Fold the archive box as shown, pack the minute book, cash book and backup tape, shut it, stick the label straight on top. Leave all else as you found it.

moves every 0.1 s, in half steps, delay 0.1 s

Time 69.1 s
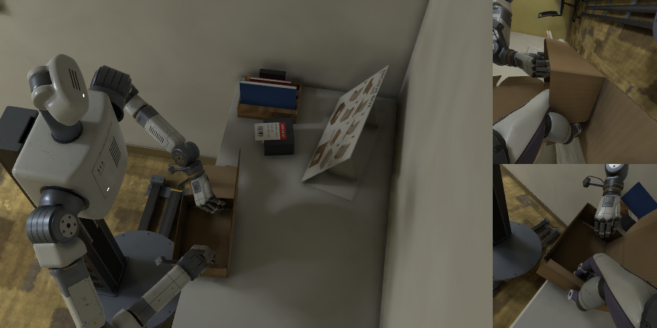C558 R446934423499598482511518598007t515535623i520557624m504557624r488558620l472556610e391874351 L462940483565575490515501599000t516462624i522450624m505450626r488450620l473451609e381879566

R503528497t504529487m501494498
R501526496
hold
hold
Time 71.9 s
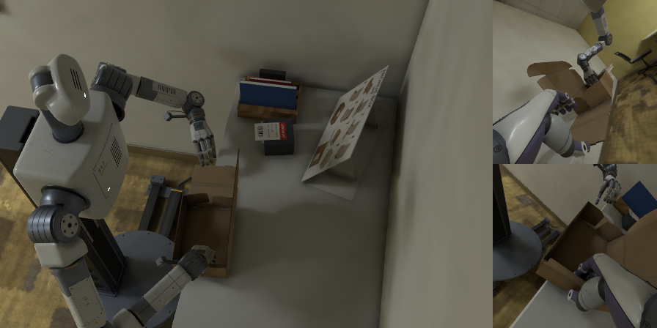C558 R447935424499598482511518598007t515534624i520556624m505556623r488558620l472556610e391874351 L448934527518571432484571569070t515496624i521411626m504411625r488410622l473412610e373872573

L502520458
L497482461
L497446471504506501500
L497426478506510502500e485460537
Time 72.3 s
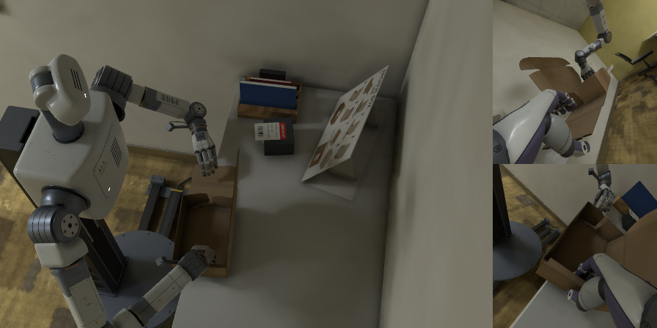C558 R447935424498598482511518598007t516534624i520556624m505556623r488558620l472556610e391874351 L448939520517570431483571568070t515496624i521411626m504411625r488410622l473412610e375876569

L499418468510514501500t501499500e492452546
L497420454516514503500t501498500
L495428441520514505500
L494434432520514503500
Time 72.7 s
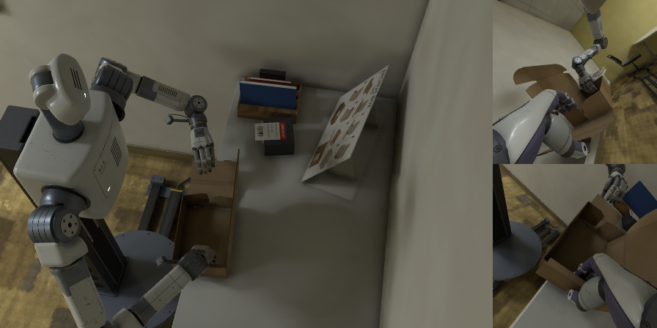C558 R447935424498598482511518598007t516534624i520556624m505556623r488558620l472556610e391874351 L447924514510576436488565575071t515497624i521411626m504411625r488410622l473412610e373867577

L493446423521516501500t500497501
L490456418521516501500e556474532
L490462414521516501500
L490466418519514500500
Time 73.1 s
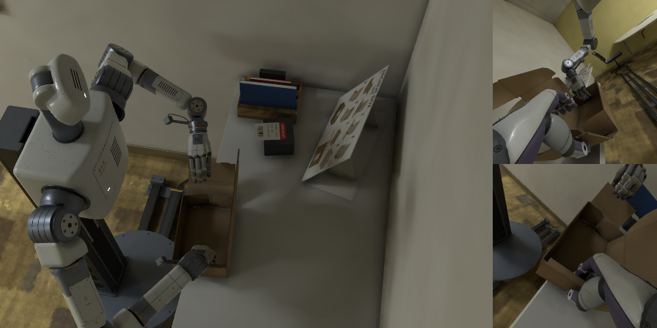C558 R447935424498598482511518598007t516534624i520556624m505556623r488558620l472556610e391874351 L444911497502586450498550586071t515497625i521411626m504411625r488410622l473412609e384859586

L493476430515510501500t501497500
L496486450508506501500
L505496493
L513500536500502500500
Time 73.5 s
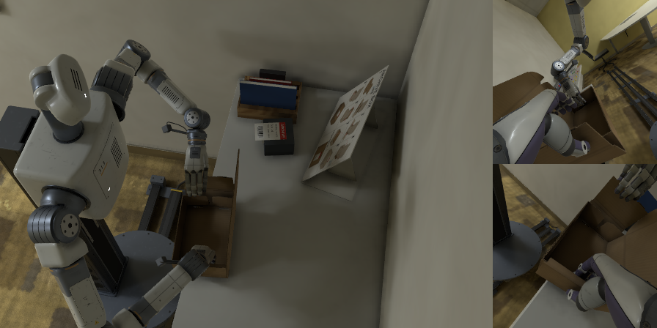C558 R447935424498598482511518598007t516534624i520556624m505556623r488558620l472556610e391874351 L443907485499591458504542591069t515496625i521411626m504411625r488410622l473412609e393860586

L522506576500504500500t500498500
L531508598500506500500
L533510605499506502500
L533512607499506502500t499499500
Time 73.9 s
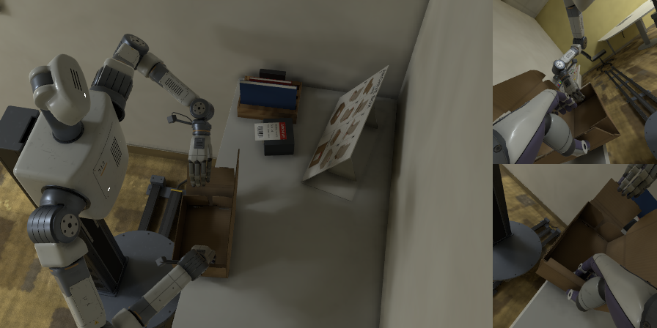C558 R447935424499598482511518598007t516534624i520556624m505556623r488558620l472556610e391874351 L447908499498591458506542591068t516494625i521411626m504411625r488410622l473412609e392855590

L527518609500506500500t499501500
L521524609e495484507
L515532609e496488505
L510536603t500501500e499496502
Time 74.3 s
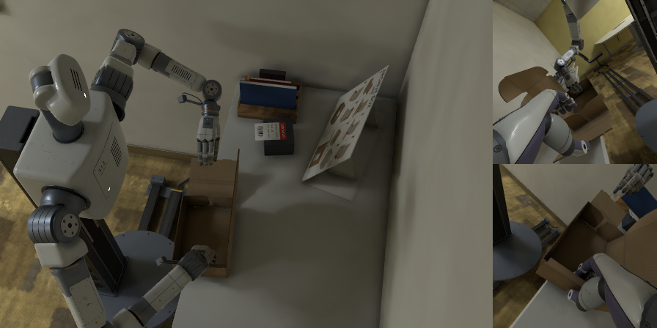C558 R447935424498598482511518598007t516534624i520556624m505556623r488558620l472556610e391874351 L452911521496590458509543590069t515495625i521411626m504411625r488410622l473412609e389851591

L506534585e502500501
L504524561
L503514533502502501500
hold
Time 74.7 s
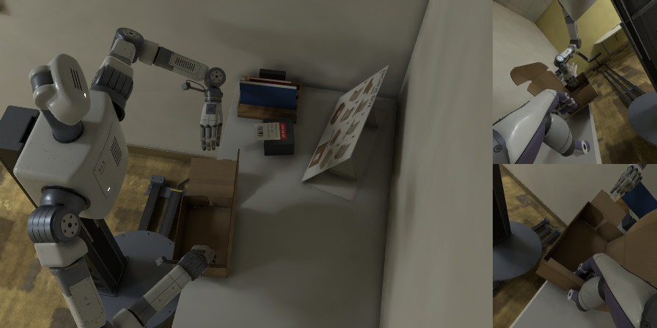C558 R447935424498598482511518598007t516534624i520556624m505556623r488558620l472556610e391874351 L453917540496590458509543590069t515495625i521411626m504411625r488410622l473412609e389851592

hold
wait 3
L501502498
hold
hold
